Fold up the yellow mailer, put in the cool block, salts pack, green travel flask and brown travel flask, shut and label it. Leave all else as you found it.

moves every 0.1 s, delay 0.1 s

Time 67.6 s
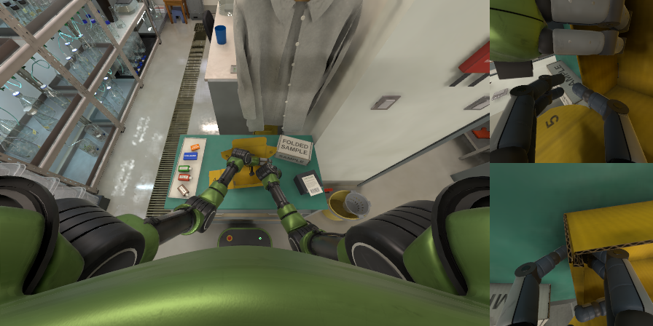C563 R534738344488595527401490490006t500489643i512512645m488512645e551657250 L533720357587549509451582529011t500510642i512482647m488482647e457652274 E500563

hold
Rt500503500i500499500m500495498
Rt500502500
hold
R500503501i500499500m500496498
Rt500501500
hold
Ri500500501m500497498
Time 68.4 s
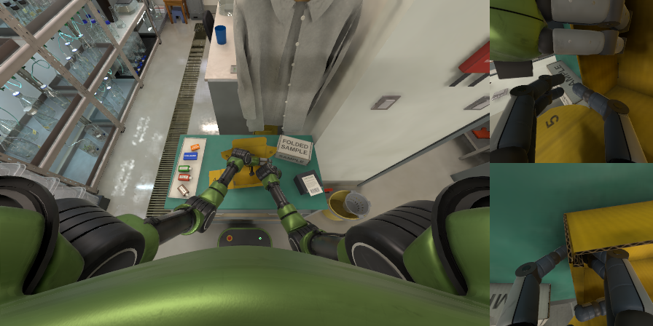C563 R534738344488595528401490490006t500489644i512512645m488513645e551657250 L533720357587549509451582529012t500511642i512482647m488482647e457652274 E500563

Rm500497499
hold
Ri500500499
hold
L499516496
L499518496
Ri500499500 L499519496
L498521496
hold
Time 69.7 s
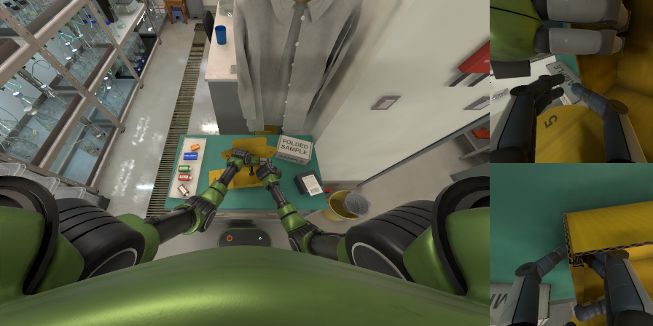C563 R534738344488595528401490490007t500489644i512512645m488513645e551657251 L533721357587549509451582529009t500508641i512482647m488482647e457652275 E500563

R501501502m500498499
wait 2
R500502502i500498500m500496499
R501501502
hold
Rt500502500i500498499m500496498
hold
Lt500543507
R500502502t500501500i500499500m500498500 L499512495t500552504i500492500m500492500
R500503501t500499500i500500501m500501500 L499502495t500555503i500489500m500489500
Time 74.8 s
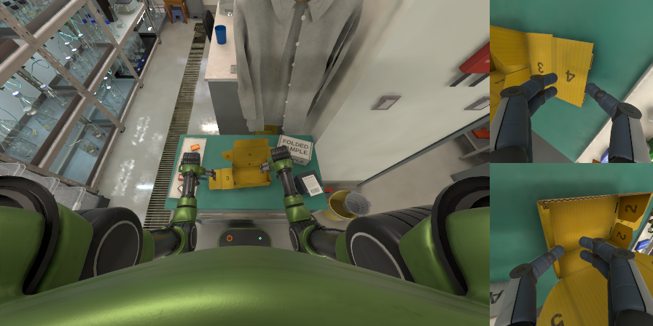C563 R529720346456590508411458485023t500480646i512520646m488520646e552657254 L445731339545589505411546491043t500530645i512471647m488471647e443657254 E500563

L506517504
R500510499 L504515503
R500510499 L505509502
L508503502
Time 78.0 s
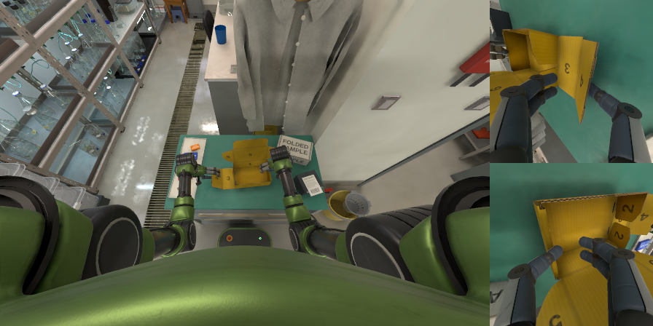C563 R529720346457590508410458485025t500478645i512520646m488520646e552657254 L454727341569572507428569493042t500530645i512471647m488471647e442657255 E500563

L529458503500500496500
L538456504501500496500
L547462504t500498500
Rt500488502 L555470505
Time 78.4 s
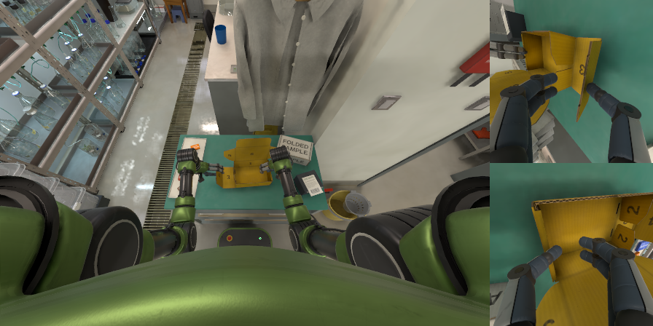C563 R529720346456590508411458485027t500476646i512520646m488520646e552657254 L462715341572569507431572493043t500531646i512471647m488471647e443657253 E500563

Rt500506499 L560480505500500500500t500498499
Rt500512497 L561491505499500503500t500500499
Rt500512497 L554505503499500505500
L543517502499500508500
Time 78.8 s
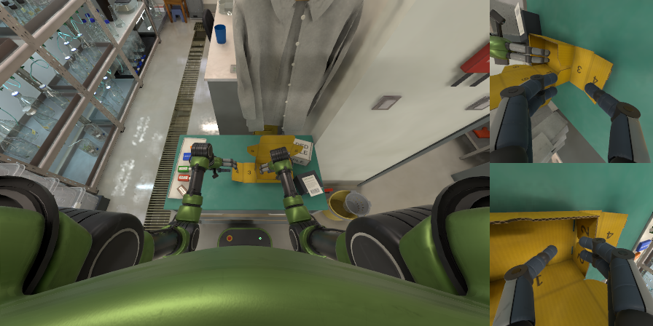C563 R528722345456589507411457485031t500472647i512520646m488520646e551657253 L482707343571570507431572493041t500529646i512471647m488471647e444657254 E500563

L528526502499500510500
L515532501499500512500
Rt500501500 L505529500499500511500
L499521499499500509500
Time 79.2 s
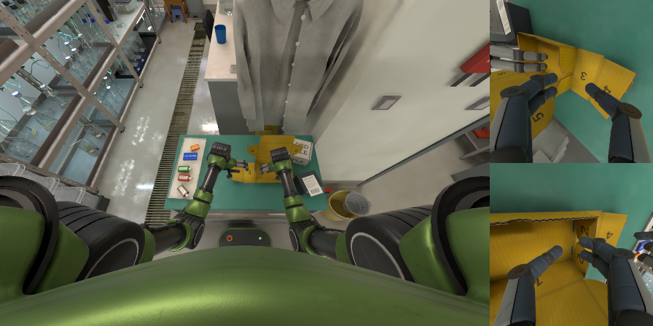C563 R528722345455589508411457485025t500478645i512520646m488520646e551657253 L494715344563578506423563492042t500530645i512471647m488471647e448656259 E500563

L497507499500500504500
L498496498501500499500
L496480498501500494500
L491465498501500490500
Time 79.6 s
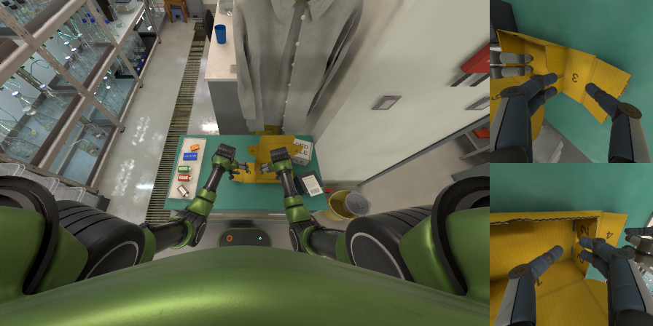C563 R528722345455589507411457485024t500479645i512520646m488520646e551657253 L494720344557582506419558492042t500530645i512471647m488471647e448656260 E500563

L476459497501500487500
L459465495501500486500
L445479493501500487500
L438493493502501488500
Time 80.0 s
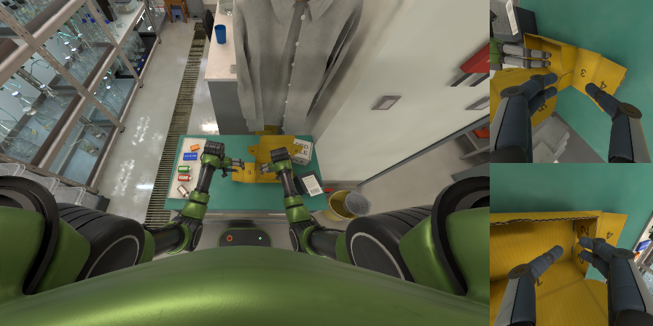C563 R528722345455589507411457485024t500479645i512520646m488520646e551657253 L487707343568573507427568492042t500530645i512471647m488471647e445656256 E500563

L437503493502500489500
R500500499 L438510492501500490500
L441513492501500492500
L444514493501500494500
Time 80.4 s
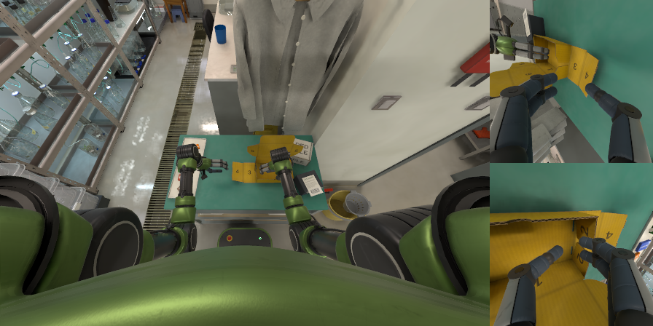C563 R528722345455589508411457485024t500479645i512520646m488520646e552657253 L465706341578562508438578494042t500530645i512471647m488471647e442657252 E500563

L459510495
L478505497500500499500
hold
L500500499500500500500
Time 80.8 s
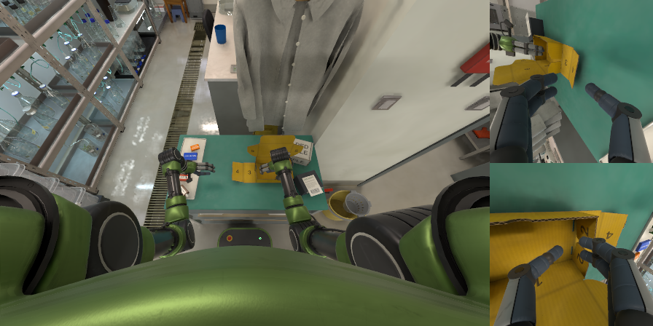C563 R529722345455589508411457485024t500479645i512520646m488520646e552657253 L449710339582557508443582494042t500530645i512471647m488471647e440657253 E500563

hold
hold
L500499499
hold
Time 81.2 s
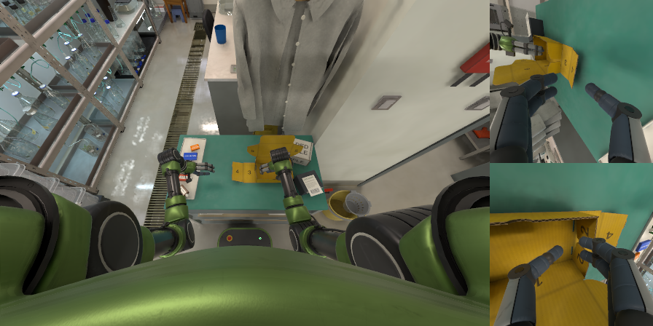C563 R528722345455589508411457485024t500479645i512520646m488520646e552657253 L449710339582557508443582494042t500530645i512471647m488471647e440657254 E500563

R501500499 L499499498
L500499498
hold
hold
R507496495499513505500t500498500i500502500m500502500
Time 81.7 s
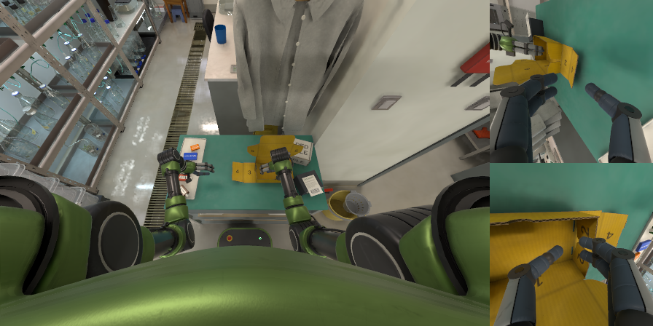C563 R529722345455589508411457485024t500479645i512520646m488520646e552657253 L449710339582557508443582494042t500530645i512471647m488471647e440657253 E500563

R513492491498526510500
R518490488496535512500
R519489488496537512500
R519490488495537512500
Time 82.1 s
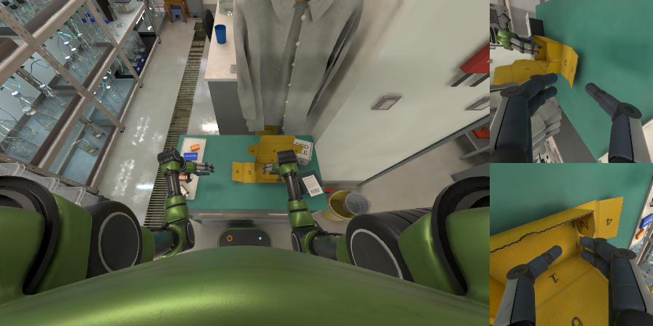C563 R533720342450584520416447514028t500477645i512522646m488522646e553657248 L449710339582557508443582494042t500530645i512471647m488471647e440657253 E500563

R519491488494537512500
R519492489493537511500
R519494488492537510500
R519496489491538509500
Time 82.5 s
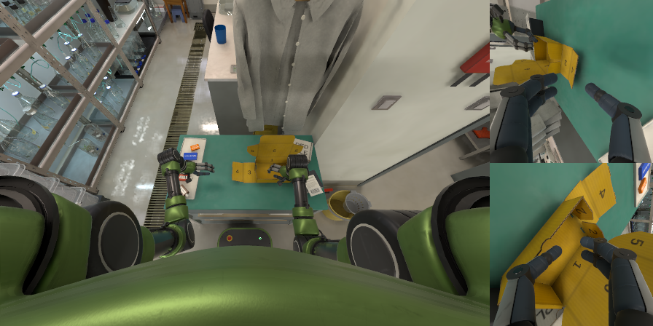C563 R540716339452579537440439552028t500477645i512522646m488522646e553657242 L449710339582557508443582494042t500530645i512471647m488471647e440657254 E500563

R520498488491538509500
R520501489490537509500
R519504489489536509500
R518507490488536508500
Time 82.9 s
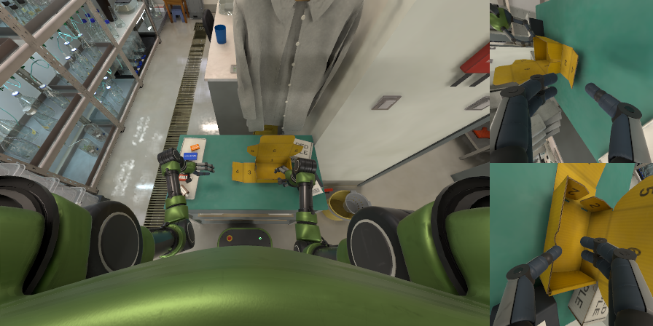C563 R547716335463580548479442579028t500477645i512522646m488522646e552657237 L449710339582557508443582494042t500530645i512471647m488471647e440657254 E500563

R517509492488534507500
R512516494491523505500
R506522497
R502524498
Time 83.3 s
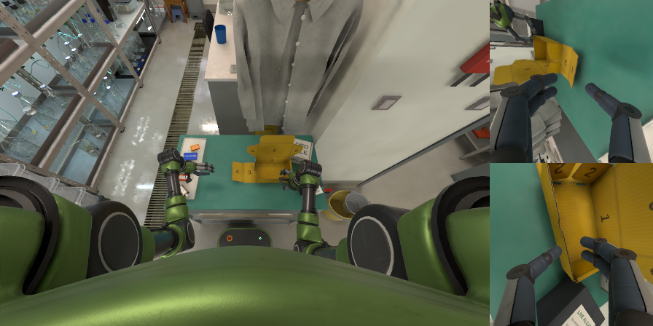C563 R553721333474583549513453587028t500477645i512522646m488522646e552657237 L449710339582557508443582494042t500530645i512471647m488471647e440657254 E500563

R500519499
R500511499500500500500
hold
R500501499
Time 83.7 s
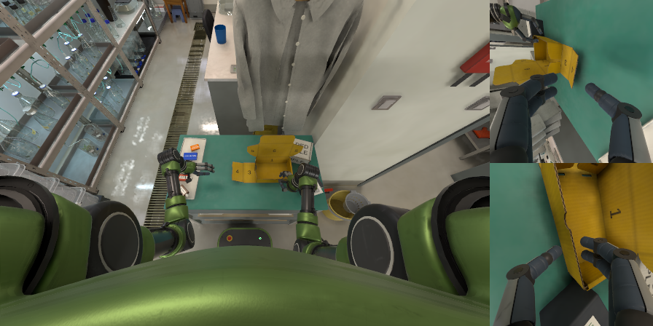C563 R553727333474584548514454587028t500477645i512522646m488522646e552657238 L449710339582557508443582494042t500530645i512471647m488471647e440657254 E500563

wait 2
Rt500504500i500496500m500496500
hold
R500500499t500504500i500496500m500496500
Rt500504500i500496500m500496500
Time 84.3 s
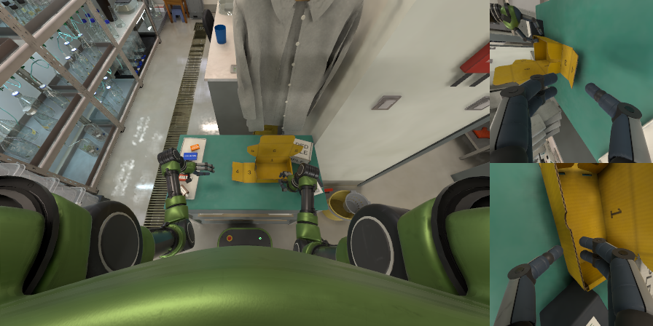C563 R553727333474584548514454587023t500480645i512519646m488520646e552657238 L449710339582557508443582494042t500530645i512471647m488471647e440657254 E500563

Rt500504500i500496500m500496500
Rt500504500i500496500m500496500
Rt500504500i500496500m500496500
Rt500504500i500496500m500496500
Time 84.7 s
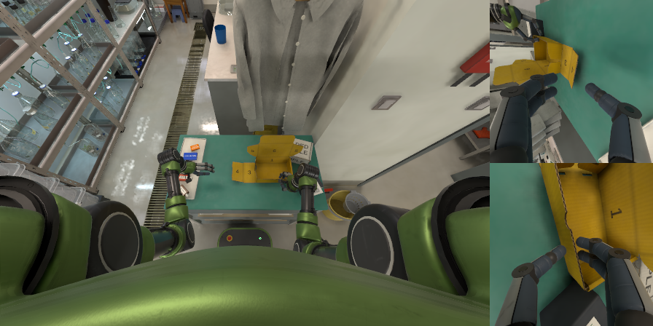C563 R553727333474584548514454587014t500484645i512515646m488515646e552657238 L449710339582557508443582494042t500530645i512471647m488471647e440657254 E500563

Rt500504500i500496500m500496500
Rt500504500i500496500m500496500
Rt500504500i500495500m500495500
Rt500504500i500495500m500495500
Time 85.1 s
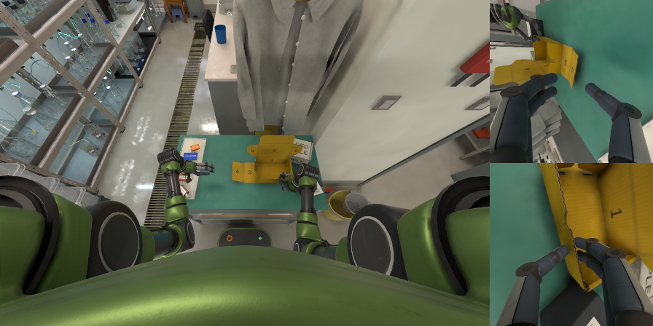C563 R553727333474584548514454587005t500489645i512511646m488511647e552657238 L449710339582557508443582494042t500530645i512471647m488471647e440657254 E500563

Rt500502500i500499500m500500499
Rt500507496i500495497m500494497
Rt500514492i500489494m500488494
Rt500519489i500484492m500484493
hold
Rt500517491
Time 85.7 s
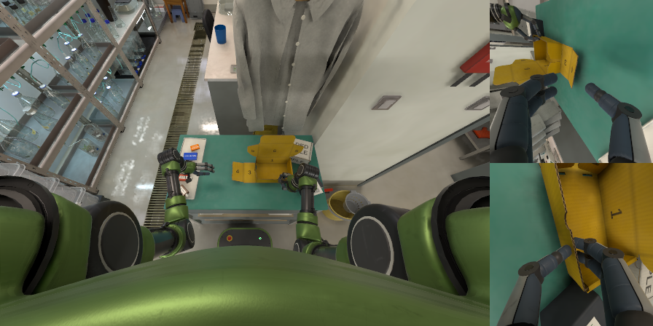C563 R553727333474584548514454588000t500493644i512508646m488508646e552657238 L449710339582557508443582494042t500530645i512471647m488471647e440657254 E500563

R500500499m500485493
hold
R499500499
R495500499
R488500498
R479500496
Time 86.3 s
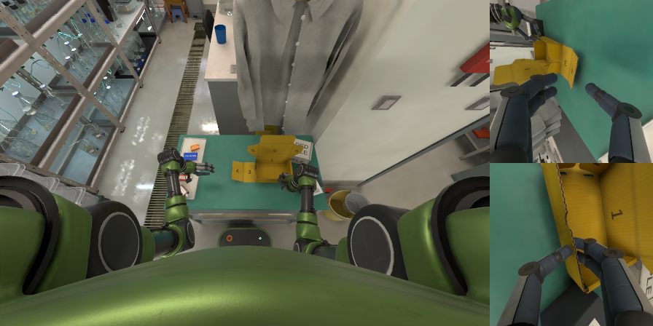C563 R552728333474584548514454588000t500493644i512508646m488508646e552657238 L449710339582557508443582494042t500530645i512471647m488471647e440657254 E500563

R472499495
R469499494
R468499495
R468499495
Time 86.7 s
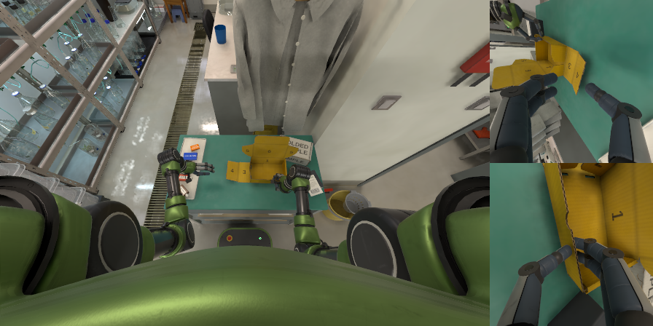C563 R542728332475584548514454588000t500493644i512508646m488508646e552657236 L449710339582557508443582494042t500530645i512471647m488471647e440657254 E500563

R467499495
R468499495
R468499495
R468499495
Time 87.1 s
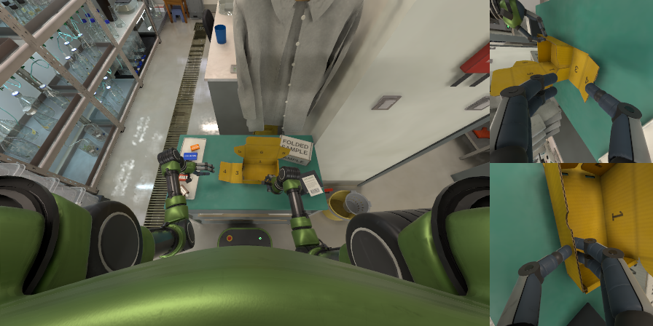C563 R530728330475584548514454588000t500493644i512508646m488508646e554657234 L449710339582557508443582494042t500530645i512471647m488471647e440657254 E500563

R468499495
R473499495t500516492i500484492
R480500496
R489502497
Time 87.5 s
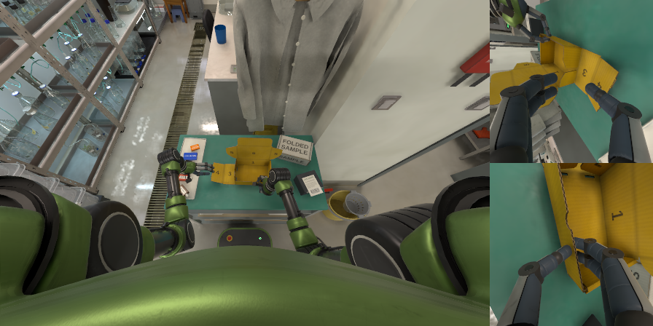C563 R520728329475584548514454588000t500493644i512508646m488508646e555657234 L449710339582557508443582494042t500530645i512471647m488471647e440657254 E500563

R496505499
R499505499
hold
hold
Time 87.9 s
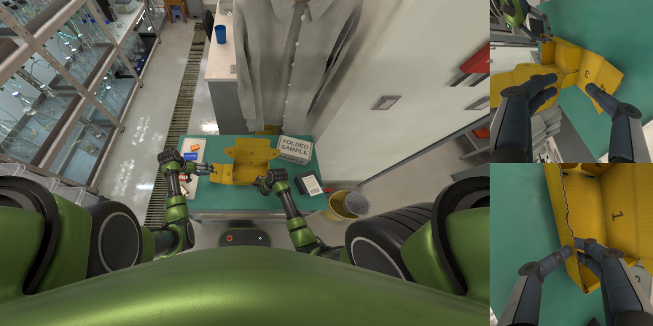C563 R517728329474583549515453587000t500494643i512508646m488508646e555657235 L449710340582557508443582494042t500530645i512471647m488471647e440657254 E500563

hold
R500506499t500519489i500479489m500481490 L493507509500504506500
R500508499t500520488i500478488m500480490 L487515518499509511500
L484522525499511515500
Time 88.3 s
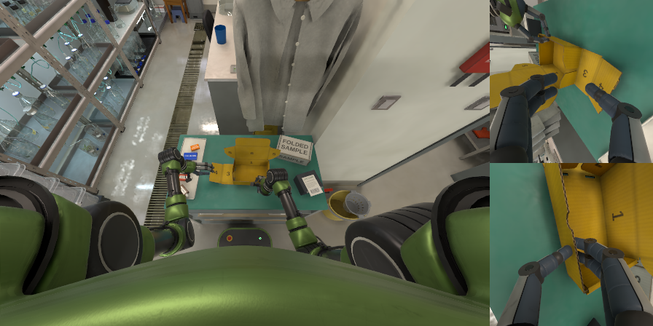C563 R517728329474583549515453587000t500494643i512508646m488508645e555657235 L448712341580560506440580496042t500530645i512471647m488471647e439657255 E500563

Rt500519490 L485527525499510516500
L492533521500507517500
Rt500521488i500479490 L498538516501503517500
L505539509501501513500
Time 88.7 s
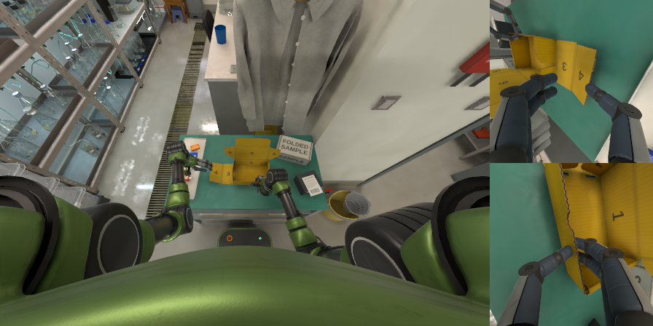C563 R518728329474583549515453587000t500495642i512508646m488508645e556657235 L443722349567574497426567503042t500530645i512471647m488471647e437654267 E500563

L510535503501500506500
L517523500500500498500
L522510499500499492500
L524491499500499490500
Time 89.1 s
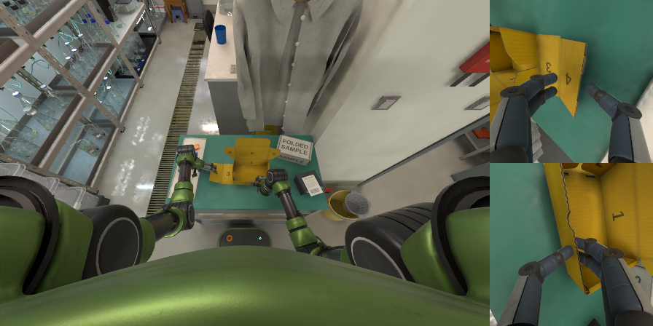C563 R517728329474583549514453587000t500495642i512509646m488509645e555657235 L447734351563578497422563503042t500530645i512471647m488471647e438653271 E500563

L523475499500500492500
L523461499500500494500
L526454498500500494500
L533453498500500495500
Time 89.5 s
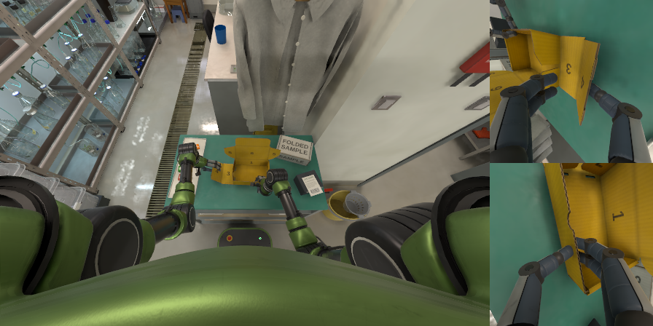C563 R518728329474583549514453587000t500495642i512509646m488509645e555657235 L456724351570572497428570503043t500531645i512471647m488471647e440654269 E500563

L541456498499500496500
L549463498
L556473497t500498500
L559485497500501500500
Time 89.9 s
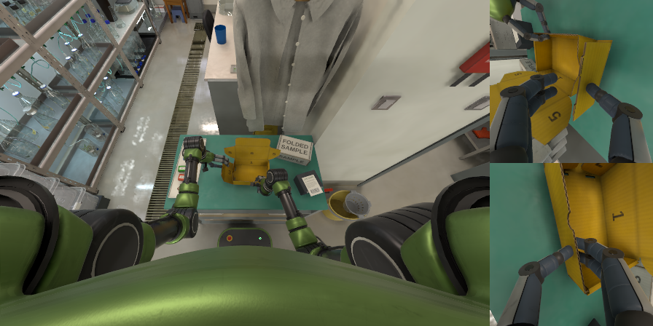C563 R517728329474583549514453587000t500495642i512509646m488509645e555657235 L471710350572569497431572502043t500531645i512471647m488471647e442655266 E500563

L559496497500500503500
L551509498500500506500
L540520498501500509500
L525529499501500511500
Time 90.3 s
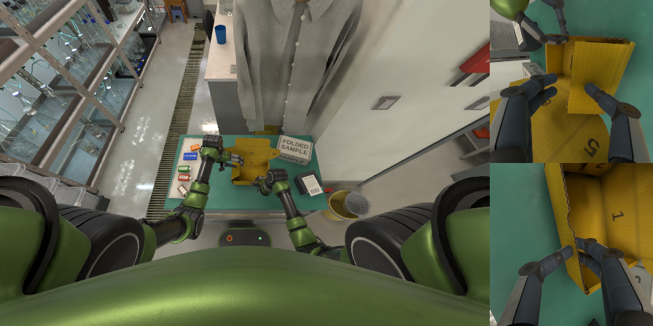C563 R517728329474583549514453587000t500495642i512509646m488509645e555657235 L490709349568573497427568503041t500529645i512471647m488471647e447655266 E500563

L512532499501500512500
L503527500500500510500t500501501
L499518500500500507500
L498505500500500502500t500503501
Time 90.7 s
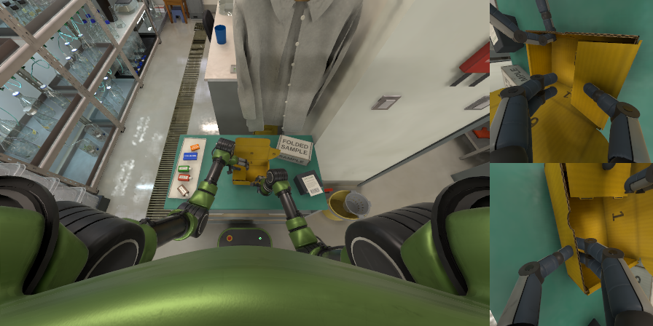C563 R517728329474583549514453587000t500495642i512509646m488509645e555657235 L495719349558581497419558503039t500527645i512471647m488471647e450654268 E500563

L498493500500500498500t500504501
L495476500500500492500
L488463500500500489500t500504501
L471461501500500486500t500503500
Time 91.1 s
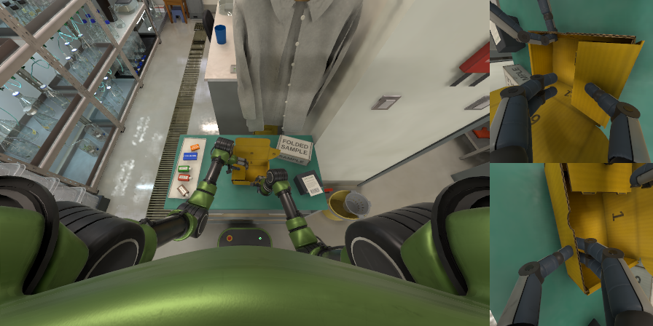C563 R517728329474583549514453587000t500495642i512509646m488509645e555657235 L494715349561579497421561503042t500530646i512471647m488471647e450654268 E500563

L454468501499500486500
L441483502499500486500
L437496502499500488500t500499500
L437506502500500489500
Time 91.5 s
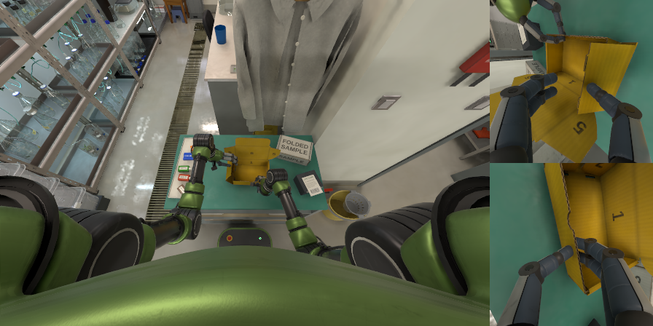C563 R517728329474583549514453587000t500495642i512509646m488509645e555657235 L478705350573568497432573502044t500532646i512471647m488471647e445655265 E500563

L438510502500500491500t500498500
L440513502500500493500
L446513502500500495500
L464509501500500497500
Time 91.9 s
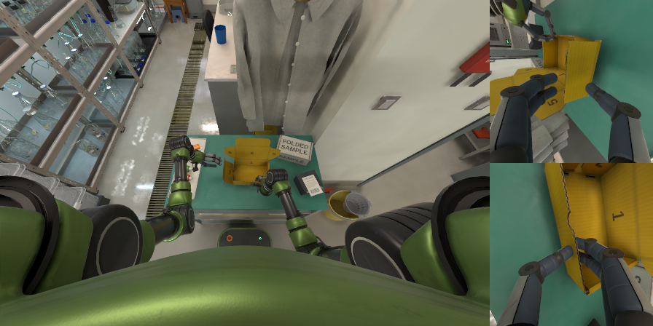C563 R517728329474583549514453587000t500495642i512509646m488509645e555657235 L456709351581559497441581502043t500531646i512471647m488471647e439654267 E500563

L483504500
hold
hold
hold
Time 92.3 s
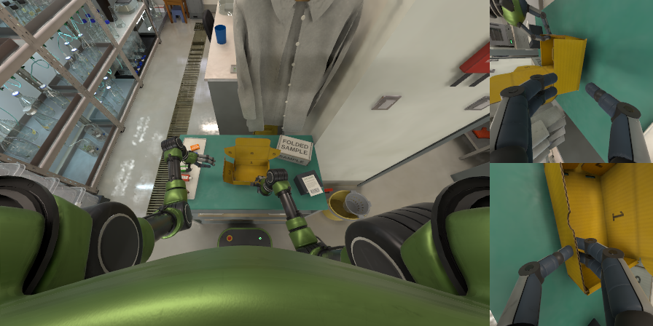C563 R518728329474583549514453587000t500495642i512509646m488509645e556657235 L449710351582557497443582502043t500530646i512471647m488471647e436654270 E500563

hold
hold
L501501500
hold
hold
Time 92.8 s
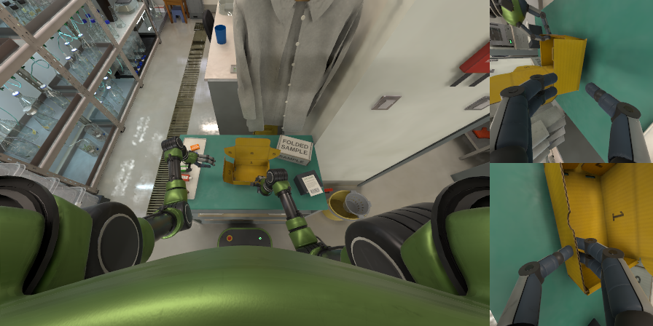C563 R517728329474583549514453587000t500495642i512509646m488509645e555657235 L449710351582558497442582502043t500530646i512471647m488471647e436654270 E500563

L500500500
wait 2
L515509499500500498500t500494500i500505500m500505500
L528519498500500496500
L527533495500500494500t500495499i500505500m500505500
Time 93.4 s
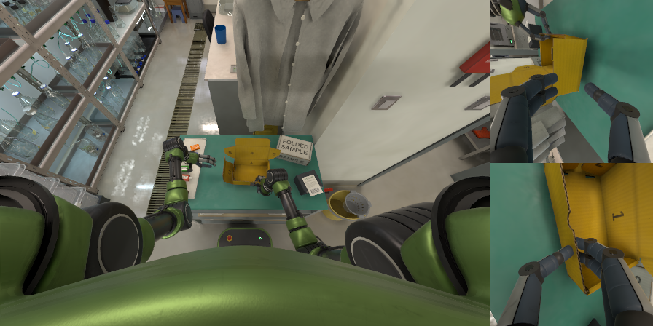C563 R518728329474583549514453587000t500495642i512509646m488509645e556657235 L452712351582557497443582502038t500528646i512473647m488473647e436654270 E500563

L514541494500500494500t500494498i500504499m500504499
L505542492500500495500t500499500i500502500m500502500
L503535491500500497500
L512515490
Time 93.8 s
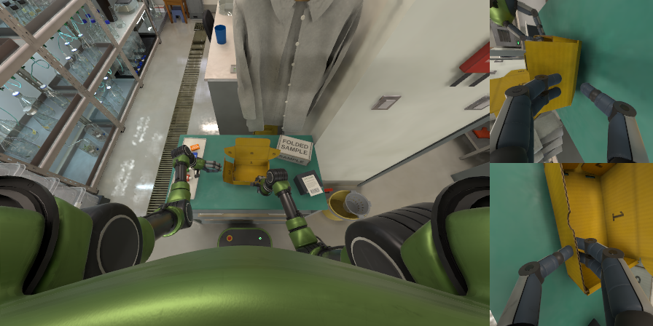C563 R517728329474583549514453587000t500495642i512509646m488509645e555657235 L458726349586550496450586502029t500523645i512477646m488477646e437653271 E500563

L521496491
L530486493
L533486495
L535490497
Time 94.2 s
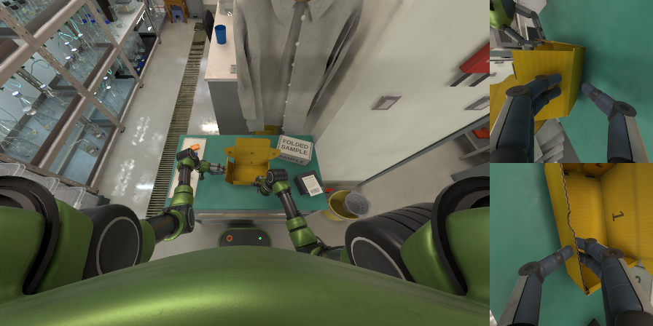C563 R517728329474583549514453587000t500495642i512509646m488509645e555657235 L465726346586550496450586502030t500524646i512477647m488477647e439654268 E500563

L534494498
L529501499500500503500
L523507499500500507500i500499500
L517510499500500511500
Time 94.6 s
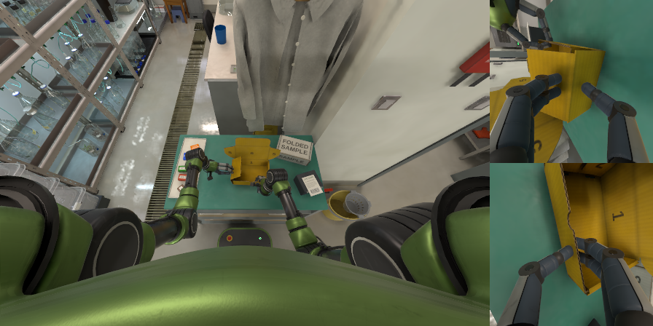C563 R517728329474583549514453587000t500495642i512509646m488509645e555657235 L477724345585552496448585502030t500524646i512477647m488477647e442655265 E500563

L513511499501500513500
L509512499501500517500
L507514499501500520500i500501500
L507514499501500522500
